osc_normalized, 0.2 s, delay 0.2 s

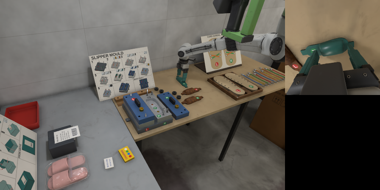R 966 -5 8, 0 0 -100, 99 -14 0, 83. Base. Camera -56 762 717, 75 -32 -58, -39 -92 1

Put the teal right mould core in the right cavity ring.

[-0.004, -0.003, -0.007, 0.000, 0.000, 0.000, -0.77, 0.000, 0.000, 0.000]
